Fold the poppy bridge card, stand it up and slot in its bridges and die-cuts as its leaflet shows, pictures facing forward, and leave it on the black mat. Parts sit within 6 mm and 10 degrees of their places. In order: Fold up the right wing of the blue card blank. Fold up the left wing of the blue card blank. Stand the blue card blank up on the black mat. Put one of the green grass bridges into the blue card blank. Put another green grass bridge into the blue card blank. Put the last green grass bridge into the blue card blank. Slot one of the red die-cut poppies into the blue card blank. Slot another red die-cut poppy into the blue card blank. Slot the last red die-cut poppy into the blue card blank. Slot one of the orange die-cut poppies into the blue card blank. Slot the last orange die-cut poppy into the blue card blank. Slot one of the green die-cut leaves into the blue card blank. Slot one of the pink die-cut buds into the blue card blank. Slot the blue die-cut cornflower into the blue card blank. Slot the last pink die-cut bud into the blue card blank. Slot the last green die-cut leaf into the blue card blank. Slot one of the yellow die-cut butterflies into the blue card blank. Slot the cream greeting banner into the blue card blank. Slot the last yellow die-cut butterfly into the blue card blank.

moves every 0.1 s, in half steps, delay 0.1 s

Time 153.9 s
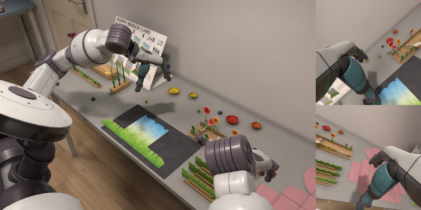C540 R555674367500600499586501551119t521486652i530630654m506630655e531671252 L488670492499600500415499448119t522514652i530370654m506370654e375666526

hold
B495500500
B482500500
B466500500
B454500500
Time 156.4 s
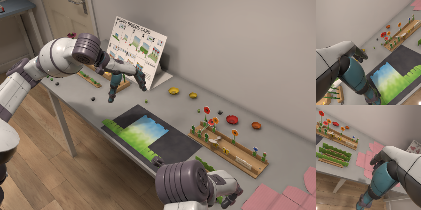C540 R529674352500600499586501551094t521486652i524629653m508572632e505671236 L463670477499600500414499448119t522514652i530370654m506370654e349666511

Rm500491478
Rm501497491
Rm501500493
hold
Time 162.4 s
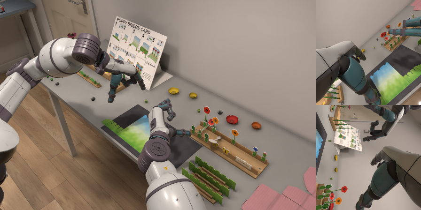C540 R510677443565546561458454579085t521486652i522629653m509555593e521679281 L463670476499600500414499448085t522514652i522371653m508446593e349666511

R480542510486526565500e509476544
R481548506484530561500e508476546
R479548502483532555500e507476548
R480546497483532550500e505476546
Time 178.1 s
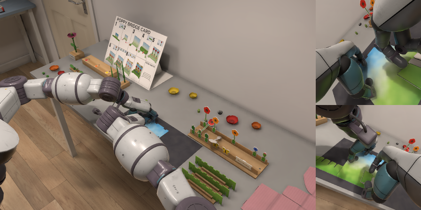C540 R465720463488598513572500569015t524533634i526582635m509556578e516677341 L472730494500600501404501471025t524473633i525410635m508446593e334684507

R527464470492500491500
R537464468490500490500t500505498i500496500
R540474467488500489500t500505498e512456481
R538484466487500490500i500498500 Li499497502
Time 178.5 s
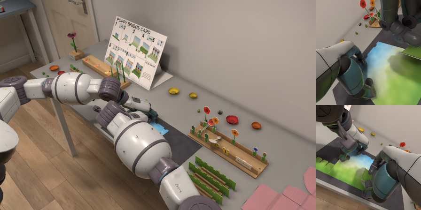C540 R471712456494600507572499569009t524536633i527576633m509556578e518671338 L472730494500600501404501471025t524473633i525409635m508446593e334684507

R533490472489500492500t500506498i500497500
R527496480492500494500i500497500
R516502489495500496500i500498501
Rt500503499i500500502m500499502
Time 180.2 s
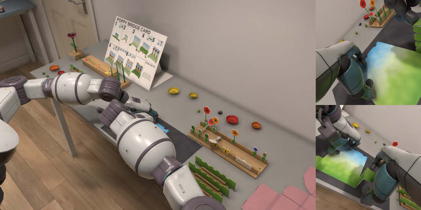C540 R477710450500600500572500569033t523521638i524597640m509554593e520665334 L472730494500600501404501471029t524476633i525408635m508446593e334684507

hold
L499504502i499495502
L493476502
R502496501 L480448503500494500500
R499466502 L448448506500484500500i500502499
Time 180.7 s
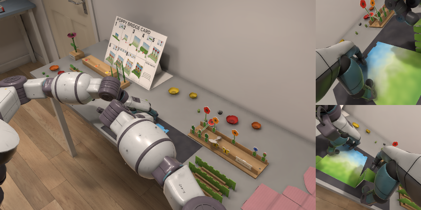C540 R477711450500600500572500569033t524521639i524595640m509554593e520665334 L472728494500600501404500471031t524476633i524404636m508446593e334683507

R498440506501498498500e500464507 L417466507500474500500i501504498
R505450526501484498500e500470503 L402478511500468500500i501504499
R513478550500470500500e498488506 L399480514499468502500
R522494564500466500500 L404486515498470503500i500501500
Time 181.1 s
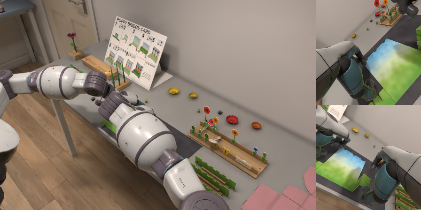C540 R478702452501600501569499573033t524521639i524595640m509554593e520659335 L456720496501600501411501455030t524476633i524406635m508446593e319674506

R524500568500464500500 L404488515498470503500
R521502568500462500500 L405494513499470502500
R521504566502464501500 L414504511500472503500
R519526557502470501500 L447532507500482503500
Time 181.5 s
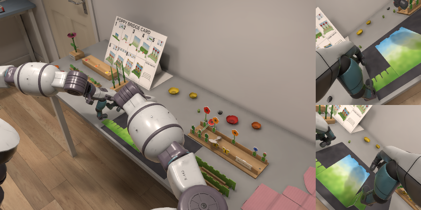C540 R483701467501600499547500588033t524521639i524595640m509554593e518660339 L435717499500600501424501435029t524476633i524407635m508446593e300659500

R519556547502478501500e492530517 L482554504499494502500
R519586532e494542508 L499544502
R514598518e494554501
R508590509e495554496 L498500499
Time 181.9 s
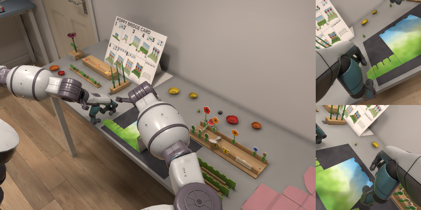C540 R487714477500600499532501595033t524521639i524595640m509554593e516669343 L428725501499600500429499430029t524476633i524407635m508446593e295656498

R505572506e496542499
R502542504501500498500
R502516501
hold
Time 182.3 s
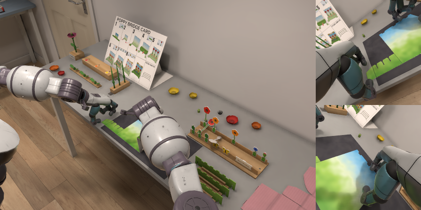C540 R488727478500600500532500595033t524521639i524595640m509554593e515674344 L428725500499600500429499430029t524476633i524407635m508446593e295656498

hold
hold
hold
R502516501t501503495i501496496 L500518500
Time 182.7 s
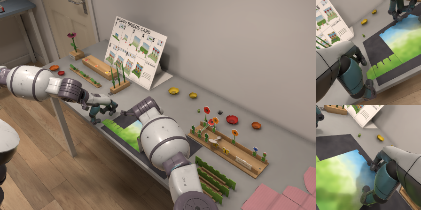C540 R488727478500600500532500595033t524521639i524595640m509554593e515674343 L428725500499600500429499430029t524476633i524407635m508446593e295656498

R502528504500498500500t501505495i501495496 L500534500
R502530504 L500532500
R502520501t499499501i500501500 L500520500
Rt500503499i501496499m500500498 L500510500
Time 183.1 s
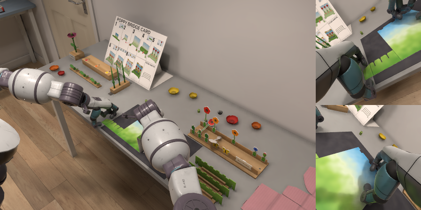C540 R489731479500600500531500595026t524526634i525590635m509554593e515677344 L428730500499600500429499430029t524476633i524407635m508446593e296657498

Rt500509497i501491497m500499496
Rt501515495i503484495
Rt501510498i501491498m500500496 L500504500500500500500
Rt500502501i500500501m500500496
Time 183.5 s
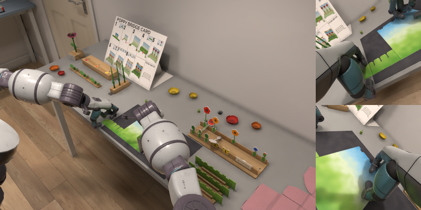C540 R489732478500600500531500595009t525536630i527579631m509554590e515677343 L428731500499600501429500430029t524476633i525408634m508446593e296657498

Rt499487504i498513504m500501504 Li500500501
Rt499484504i498515504
Rt499484503i498514503
Rt499490502i498510503 Lt500499500i500502500
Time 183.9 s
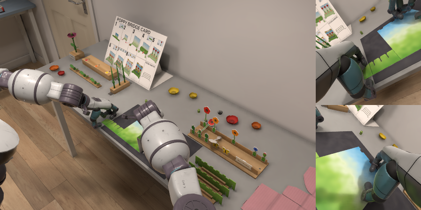C540 R488731478500600500531500595023t524527633i525588634m509554592e515677343 L427731500500600501429500430029t524476633i524407635m508446593e296657498

Lt500495500i500505500
hold
Rt500498500i499504502 Lt500496500i500505500
Rt501500500i499503502 Lt500497500i500501500
